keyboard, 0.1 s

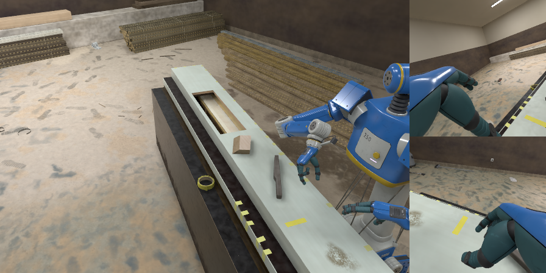R 448 894 1056, 25 85 -46, -94 11 -31, 31, tips 15 15 125, 15 79 125, 6 44 74. L 491 757 719, -34 80 50, 90 43 -7, 96, tips 15 12 123, 21 -106 124, 4 -106 125. Base. Camera 1786, 0 54 84, 100 0 0

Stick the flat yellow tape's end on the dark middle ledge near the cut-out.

R> d4 f2 s11 i2 q1 j1 L> r2 s2 k3 e2
